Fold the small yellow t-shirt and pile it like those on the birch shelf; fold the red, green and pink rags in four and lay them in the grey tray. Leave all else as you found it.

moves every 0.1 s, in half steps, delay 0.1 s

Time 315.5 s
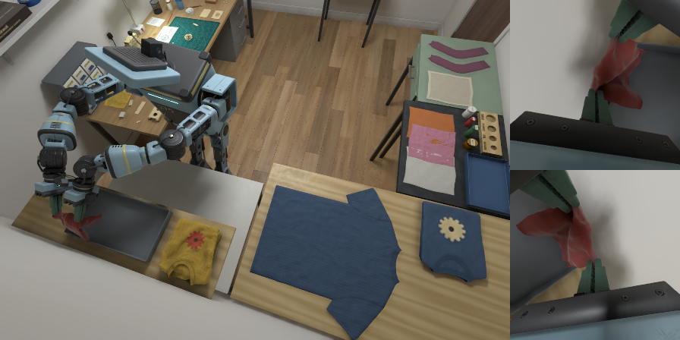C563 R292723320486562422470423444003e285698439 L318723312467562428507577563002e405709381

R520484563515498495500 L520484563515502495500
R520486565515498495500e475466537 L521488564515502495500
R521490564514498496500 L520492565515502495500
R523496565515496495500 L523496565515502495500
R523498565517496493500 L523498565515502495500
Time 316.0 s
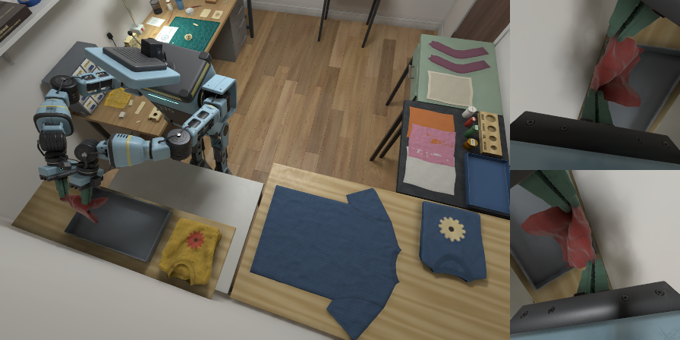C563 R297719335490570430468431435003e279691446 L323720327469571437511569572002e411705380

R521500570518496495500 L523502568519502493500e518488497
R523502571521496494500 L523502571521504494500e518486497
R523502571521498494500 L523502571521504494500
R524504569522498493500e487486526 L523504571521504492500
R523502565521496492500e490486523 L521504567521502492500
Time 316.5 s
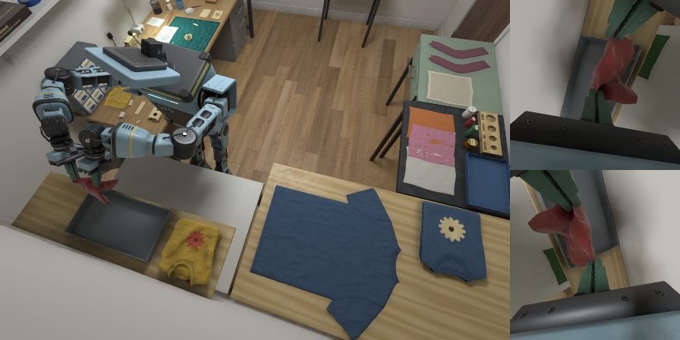C563 R304720356496583444467446423003e273686456 L329720348471583452517554583002e417703378

R520504563519496493500 L520504563519502493500
R518514558518496495500 L518516558521504494500
R516536551519496493500 L517536553519504493500
R511548533518498495500 L512548535515502495500
R504552514514498496500 L504552514514502496500
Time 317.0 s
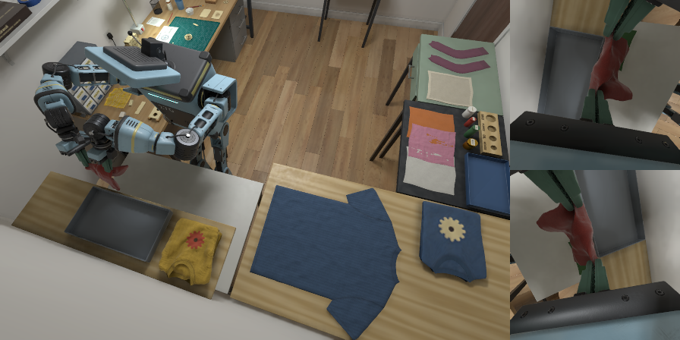C563 R308724371502591458467461414003e269686460 L334724363475591467522539590002e418704377

R499554492511498496500e500520482 L498554490511502496500
R491548471e508516475 L491546471507500498500
R484534454501500501500 L484534454501500499500
R482520444497500503500 L482520444496500499500
R481516440497500503500 L482516439
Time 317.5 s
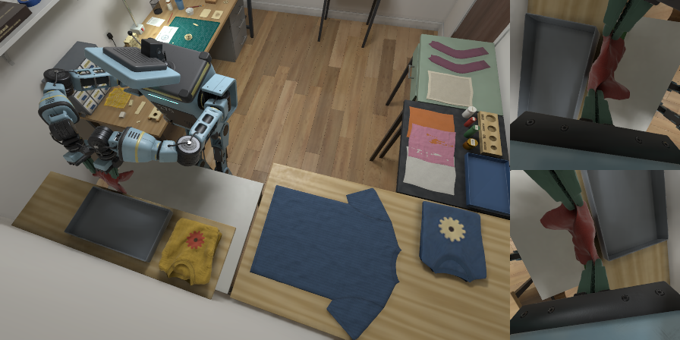C563 R306736365504594465468468411003e271692453 L332736358477594474523532592002e416712376

R480516437495502503500 L479514436494500500500
R480518437493502505500 L478518438492500501500
R481522440492502503500 L479522442490498502500
R483522447493502502500e521518473 L484522449492498503500e486506504
R484520454493500502500e520514478 L486520456493498502500e489504504
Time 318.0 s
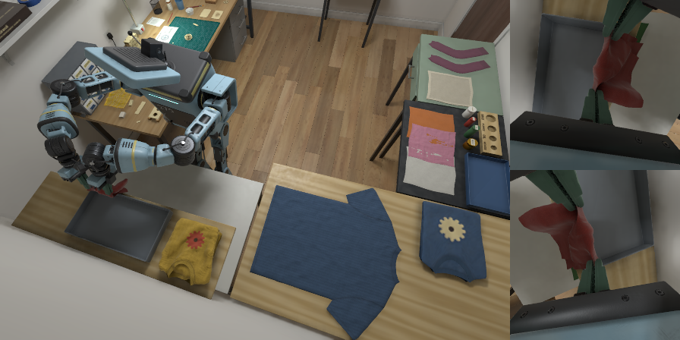C563 R301742349501592461467463413003e278698443 L327741341477592468522537590002e411714377

R489516467493500502500 L489514467496500502500e489504504
R493512481 L493512478496500502500
R495504490 L496504489
hold
hold
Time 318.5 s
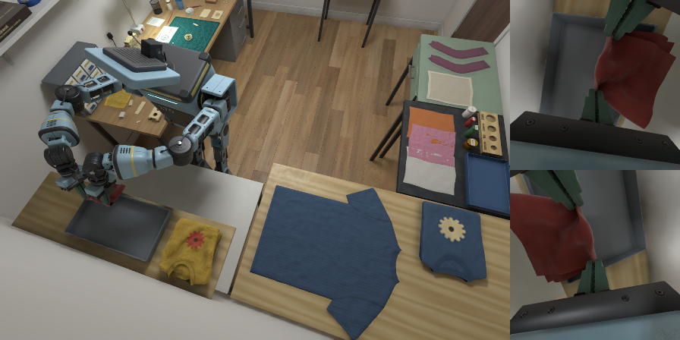C563 R299745342501590457468460414003e280701440 L325744335476591465522540589002e409715378

hold
hold
hold
R500504494 L498504493
R496508486499500501500 L496510486
R494514476497500503500 L492516479497500500500
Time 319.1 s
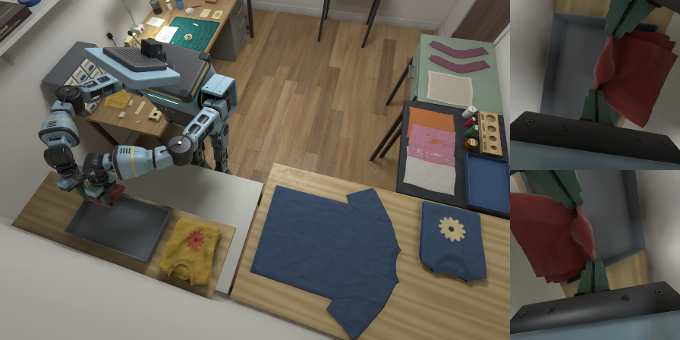C563 R299745341500590457468459414003e281702439 L325745333476591465522540589002e408716378

R491518471497502503500 L491518471494500500500
R491522468496502502500 L489520467494500500500
R489522467495500503500 L491520465494498500500
R489522464496500504500 L488522465494498500500
R489522464495502503500 L489522464494500500500
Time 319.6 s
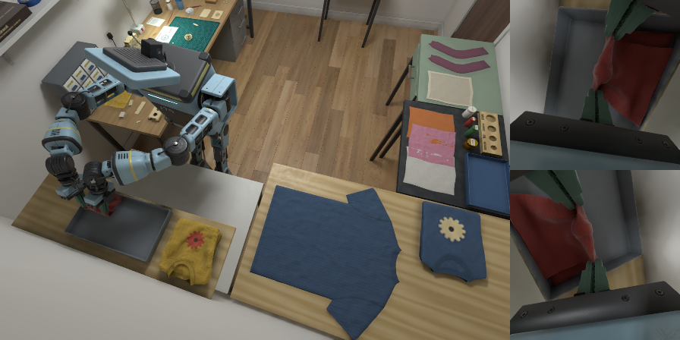C563 R296751332497589454468456416003e287707434 L322751325476589460521544587002e402718380

R491522465495502503500 L491522465494500500500
R489522467495500503500 L491520465494500500500
R491520468495500503500 L491518468494498500500
R491518471 L490516472494498500500
R494512479497502503500 L494512479494500500500
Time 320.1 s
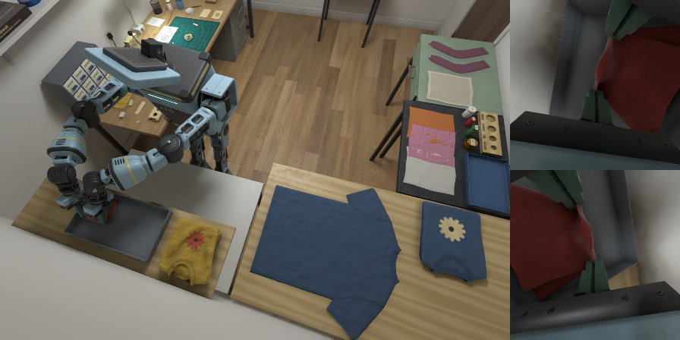C563 R294756323495587450469452418003e296715427 L320756316477587456520548585002e394721385

R495508488 L496508486496500499500
R498504493497500503500 L499504492
R499502499
R497500500500500500500
hold
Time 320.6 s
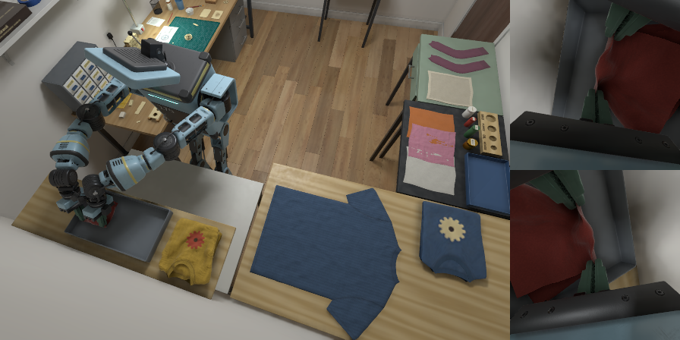C563 R293757322494586449469450419003e298716426 L319757314477586455521550584003e391721387

hold
hold
hold
R500494497499500501521 L500496497499500501521
R498490496496500502500 L498492496496500502500
hold
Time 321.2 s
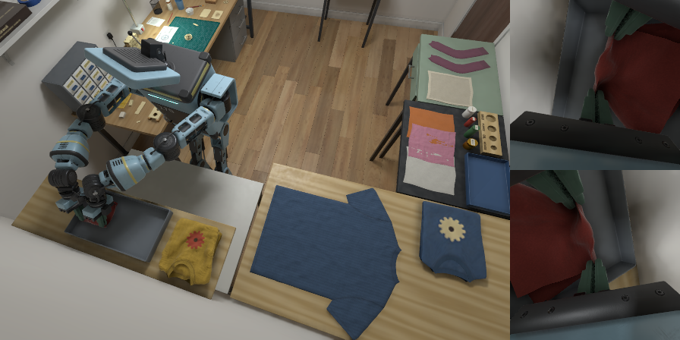C563 R293757322494586449469450419005e299716426 L319757314477586455520550584010e391721387

R500498500
hold
L500500500
hold
hold
R496494489494500500500 L496494489496500502500
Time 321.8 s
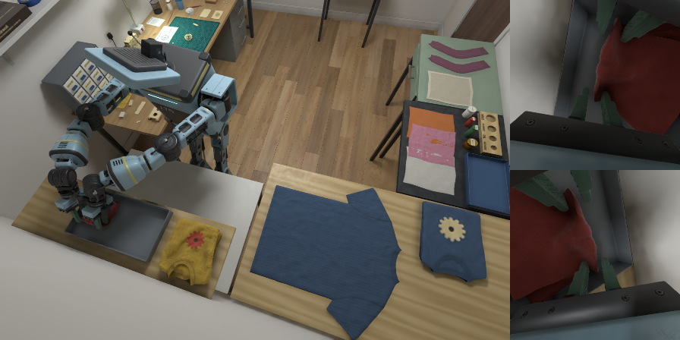C563 R293756321493585448470449420024e298716427 L319756313476585453520551583024e392721386

R493486481489502504500 L493486481489498504500
R493474483488502505500 L493472483486498504500
R497458495488502505500 L500458494488498505500
R499446510e472458523 L506446508492500503500
R504442522497500500500e471452527 L511444521
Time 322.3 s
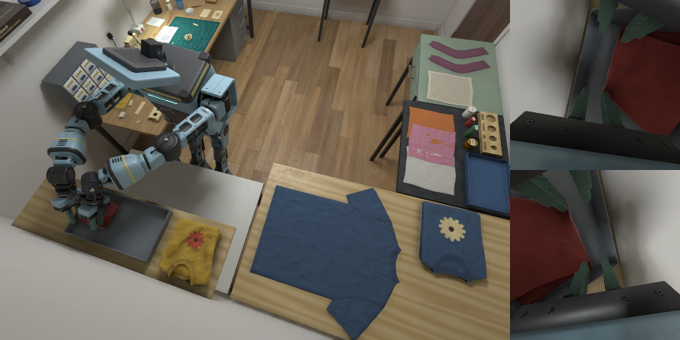C563 R292748319490580440470440426024e295711429 L319747311474579445518560578024e395718384

R507446538501500499500e465452531 L518448534503500500500
R506452548504498498500e458454535 L523454544507500498500
R508456555507498498500e460454539 L526458549508500497500e546470484
R508466560510498498500 L529466552508502497500
R505466563511498496500 L530466553511502496500
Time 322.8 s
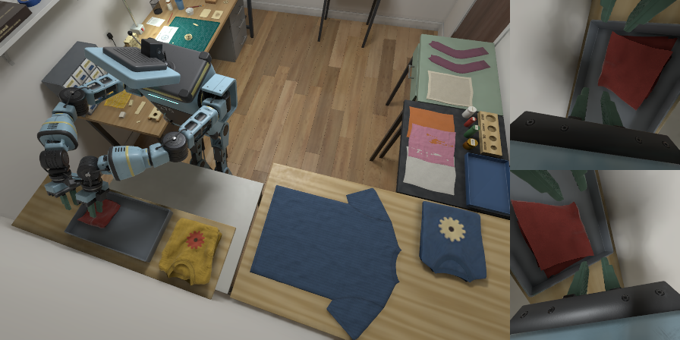C563 R294735332491582443470444423024e284698438 L325735323475582448519556581024e407710380

R503470564515498495500 L530472556515502495500
R500478561517498493500 L527480554517502493500
R499484555515498495500 L523484547515502495500
R497490543511500496500 L516490536511500496500
R499494528507500498500e491486516 L513492525507500498500
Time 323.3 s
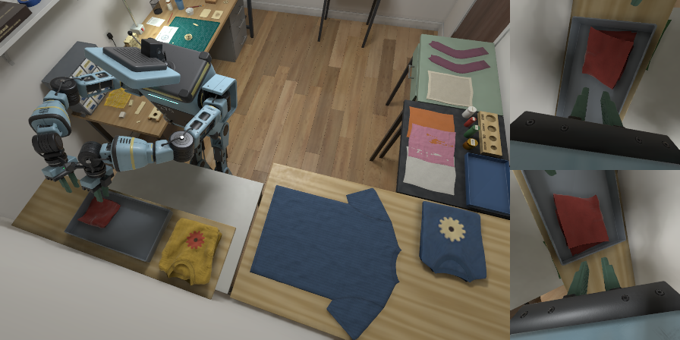C563 R294729348495589454469455416024e277693446 L331729336478589459522545586024e413707378

R498498514 L508498512
R502498504
hold
L499500499
R500500503 L500500503
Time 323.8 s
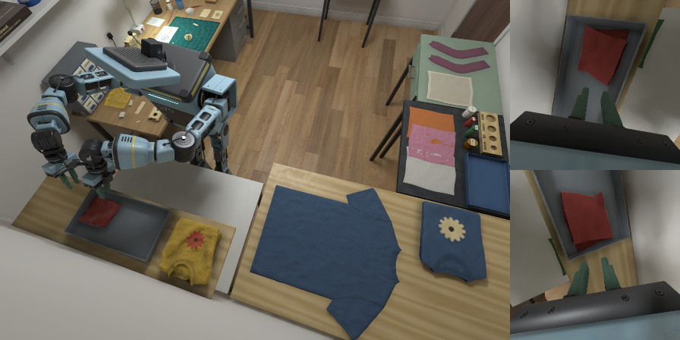C563 R294729349496589455469456416024e277692448 L332729338478589461522544587024e414707378

R503500518501500499500 L507500519503500500500
R507502541504500498497 L514502539504500498497e518496495
R508506566507498498500 L520506563507502498500e526496491
R511510584510498498500 L525512581511502496500
R510518591511498496500 L524520588512500495500
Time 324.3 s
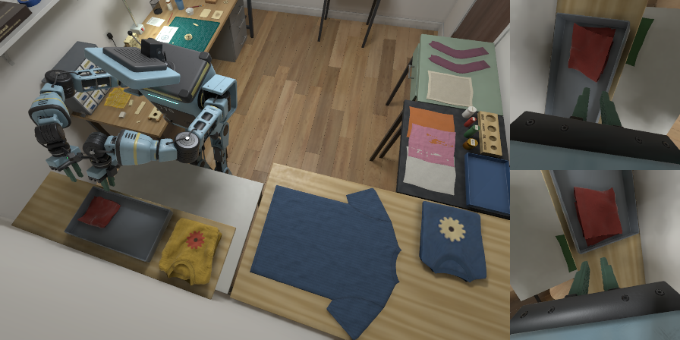C563 R296731362497591459469460414021e270690456 L336730350479591465523539589021e419707376

R508524590512498495496e461498553 L522526586512500495497
R505532579512500495500e469498547 L518532577511502496500
R501536568511500496500 L514536566511502496500
R497548558510498498500 L506548556511500496500
R491562553508498499497 L500562551508500497497
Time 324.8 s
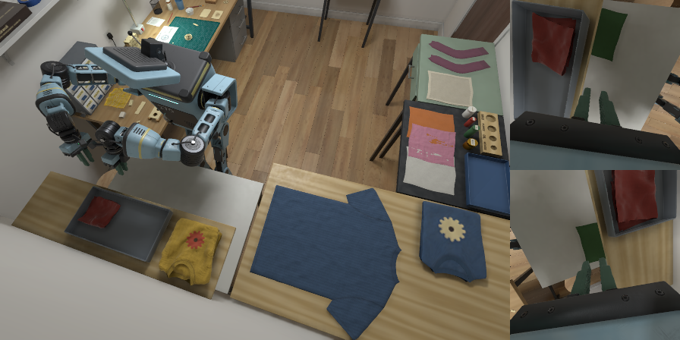C563 R296738381500594467469469410017e262690467 L340738368481595473525531592018e422711374

R486578549507500498500 L493578547505502497500
R482586545506500500500e472532529 L487588545505502497500e487538497
R478594540506500500500e476534521 L483594538505500497500
R478596531506500500497e478536516 L482594529503500497497
R476594519503500500500e481540510 L481594518
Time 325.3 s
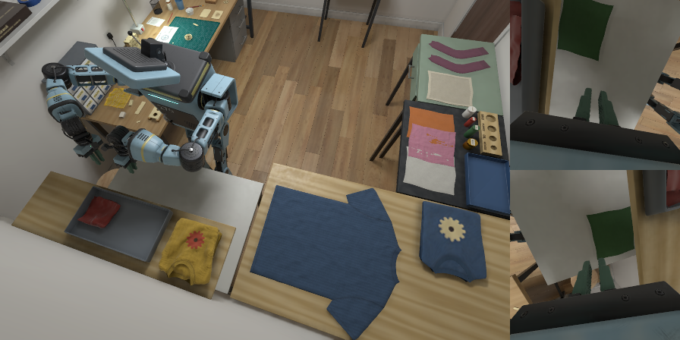C563 R292761393501596473469474408011e254699474 L337760380484596478526526593011e419721373

R474590509499500501500e485540505 L479592508
R472588505497500503500e486536507 L479588503497500500500
R470590503495500503500e490540499 L479590500494500500500
R470592500495500503500e489542501 L477590499493500502500
R470590498495500503503e491542498 L474588496493500502503
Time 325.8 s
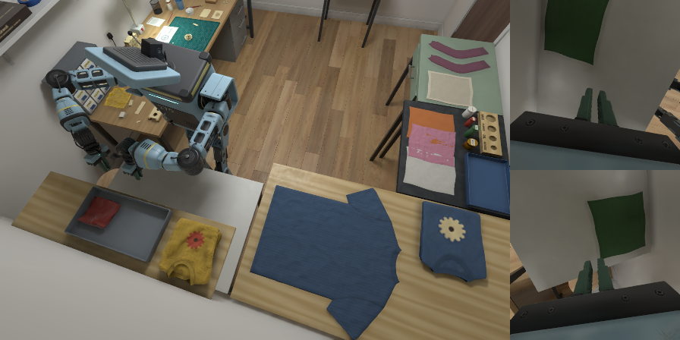C563 R284786395499596471469472409011e250709476 L331786381485596475526528592012e414733375

R470588498495500503500e493540496 L474586496493500502500
R470586498493502505496e494542495 L476588494493500502495
R470584495492502503500e496548496 L474584493493500502500
R470578489492500503500e496558499 L472578489493498502500
R469578481493500505500 L472578481493500502500
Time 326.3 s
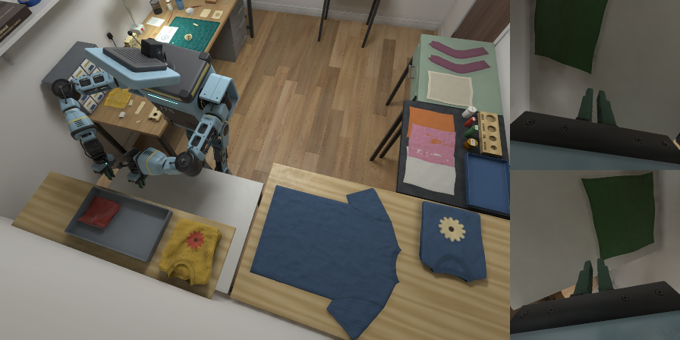C563 R276809394496594465470466411010e248721474 L324809379484594469526534590010e408745379

R469578472495500503500 L470578471493500502500
R468572458492500503500 L468572458490500502500
R466570451492502503500 L467570452490500502500
R469564451493502505500 L467562450493500502500
R472552454495500503500 L470552452493500502500
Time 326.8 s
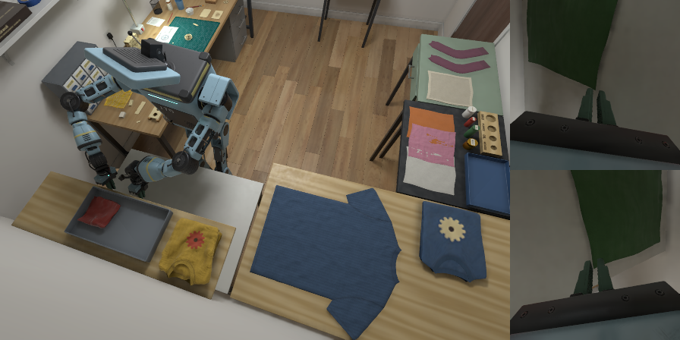C563 R267829384493591460470459414010e251735468 L316829369483591463525541588010e400756386

R479538463496500502500 L478538462
R486524474496500502500 L486524477496500502500
R493512486 L492510488
hold
hold
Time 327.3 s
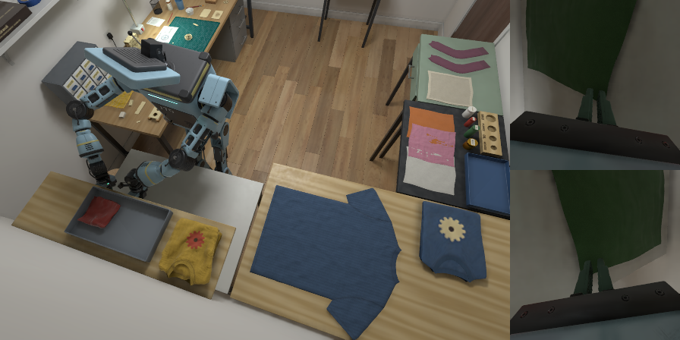C563 R263837376492590457471456415010e255742461 L312837362483590459525544586010e393761393

hold
R498504496 L498504496
R497508492 L497510492
R496516489 L494516489
R495520488 L493518486
R496522489 L495520488
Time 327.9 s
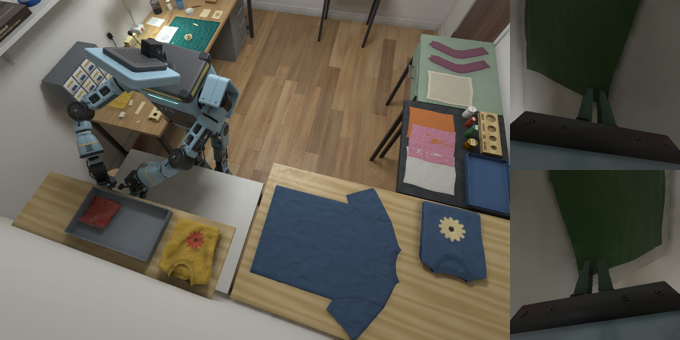C563 R263838375492590457471456415010e257744460 L311838360482590459525544586010e391762395

R495520493e512510487 L495520493
R497514495 L497516497
R497508497 L499510499
R499510501
hold
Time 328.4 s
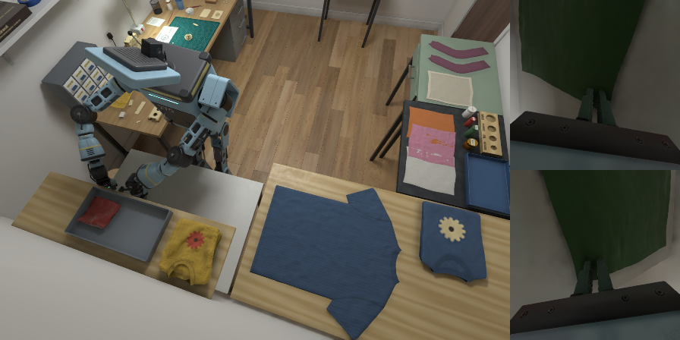C563 R262842373492590457471456415010e259746457 L310843359482590459525544586009e388764399

hold
R503508508 L503506505
R508508515 L509506514
R514508526 L516506525
R519508536 L522506533e525496474
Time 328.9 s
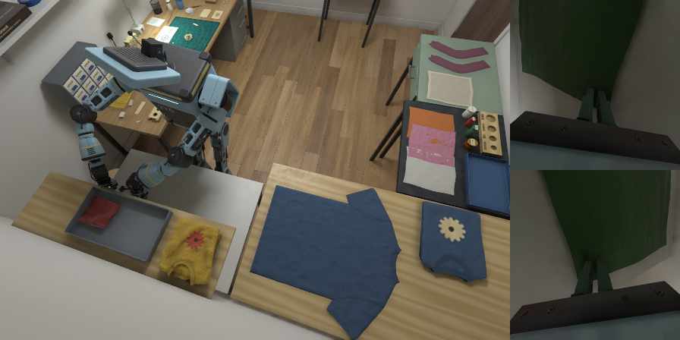C563 R263842374492590456472456415009e258746458 L310843360482590459525544586008e390764398

R522508541 L525506538
R523506544 L525506541
R524506545 L525506544
R524506545 L527506542
R522506541 L525506538
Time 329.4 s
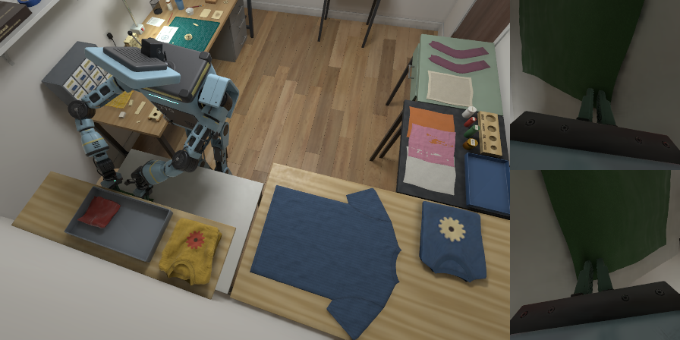C563 R268842384491589456472456415010e254745465 L316843370482589459524545586009e397764392

R519506536 L522506533
R516506527 L516506525
R510506519 L511506518
L508506509
R503506505
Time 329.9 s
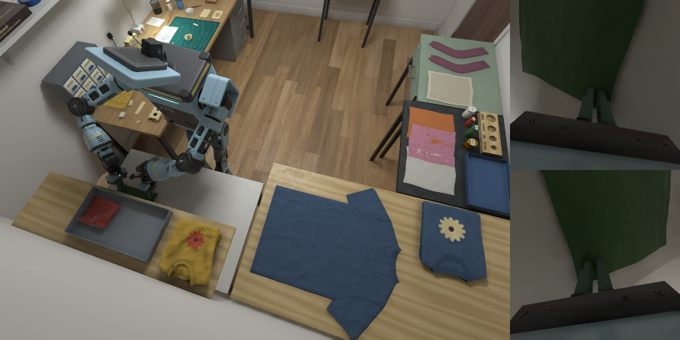C563 R273842392491589456472456415010e251746471 L320842377482589459524545586009e400765390

R502506504
hold
L504506501
R506506511e499498501 L509506508
R511506521e496498507 L514506518
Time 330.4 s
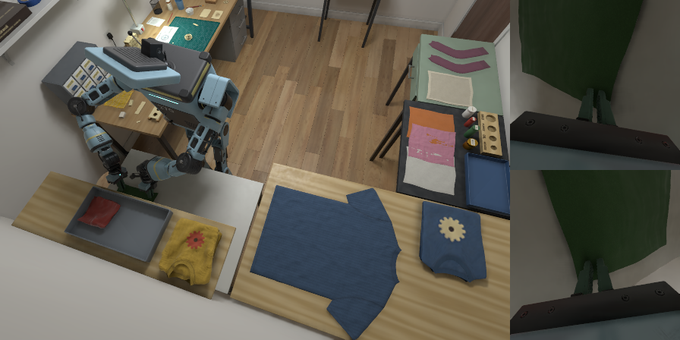C563 R273842392492590456471456415010e251746471 L321842378482589459524545586009e401765390

R520504531 L525506530
R527506542 L531506541
R533506548 L534506546501500499500e516502490
R534506552 L537506549e515502492
R536504553 L539506550
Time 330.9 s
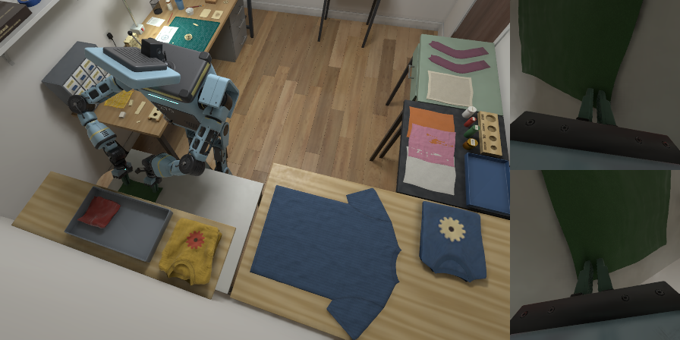C563 R280842402492590456472456415010e249747475 L327843387482589459525545586009e404765388

R536504553 L539506550
R536504550 L539504550
R536504550 L539504550
R536504550 L539506550501498499500
R534504552e498510517 L539504550e509510502
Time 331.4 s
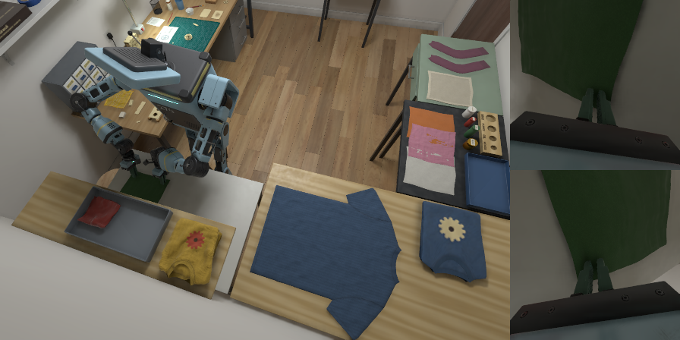C563 R289842415492590456472456415010e248750482 L336843401482589459525545586009e409768387

R536504553e500510516 L539504550e509508502
R536504553e501514517 L539504550e509512505
R534504552e501516517 L539504550501500499500e509516505
R534504552e502516515 L539504550e507516507
R533504548 L535504545
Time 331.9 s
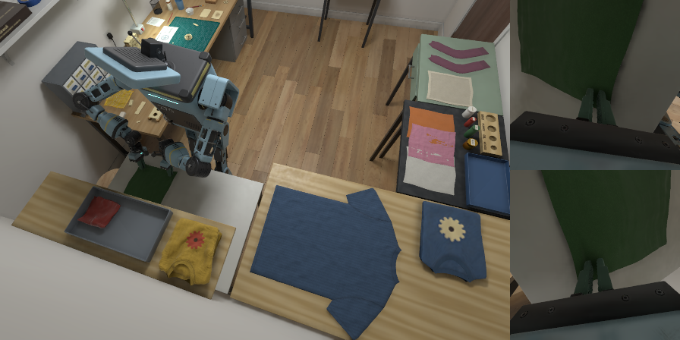C563 R299842429492590456471456415010e248753488 L347843415482590459524544586009e411772388

R528504541 L531504541
R520504531 L523504531
R513504522 L517504520
R508504512 L509504511
hold
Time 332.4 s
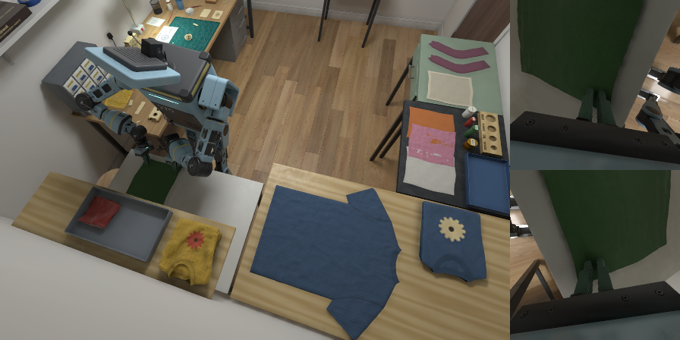C563 R304842436492590456471456415010e248756490 L351843422483590459524544586009e412774390

hold
hold
R499498501 L503498500
R499492501 L503490500503500500500
R500484500503500500500 L501482499503500500500
R501476499504500498504 L501476499504500498505
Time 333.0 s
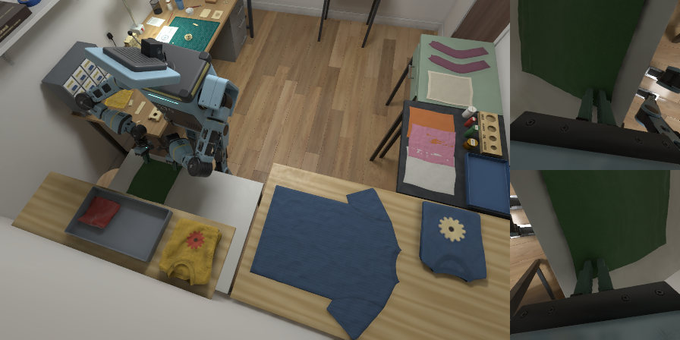C563 R304841437492590457471456415010e248756490 L352841422483590460524543587010e412774390

R494474492511500496500 L499474492511500496500
R488476484518500495508 L497474482515500495509
R481478470519498493500 L495476466519502493500
R476480460521498494505 L494480455522502493505
R473486458522500493500e500462460 L493486451522500493500e528468471
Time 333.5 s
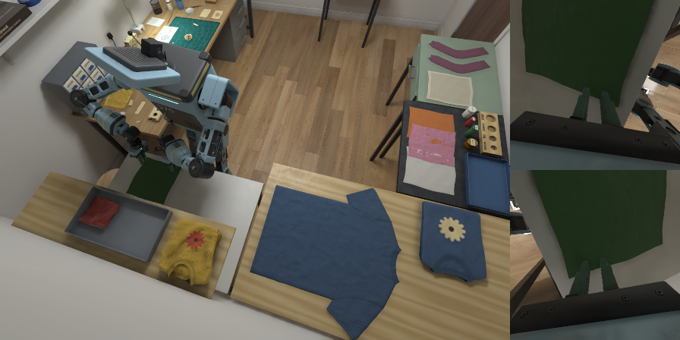C563 R301835432496595469471469410025e246749488 L351834417486595472527531591025e416769385

R476492460521500492504e503468460 L493494454519500493504
R479498463519498493500 L492498458518502495500
R481502467517498496504 L493500462517502496504
R482504469515500495500 L494504465515500495500
R483504471515500495503 L494506465515500495503
